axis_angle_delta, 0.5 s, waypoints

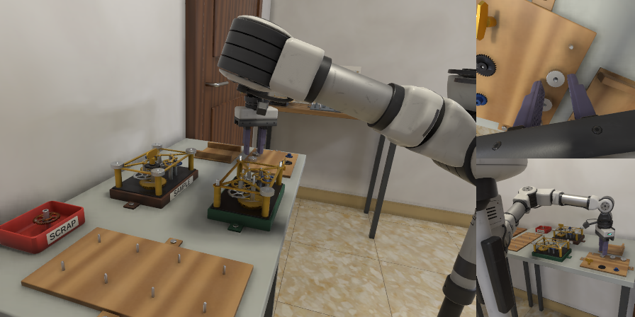R 649 -285 40, 0 0 -100, 82 58 0, 32. Base. Camera 470 513 294, 25 -91 -33, -96 -29 6

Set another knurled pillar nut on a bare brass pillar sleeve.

position: 0.0 0.1 -1.9; rotation: -0.15 -0.96 0.25 0.4
base: 0.0 0.0 0.0
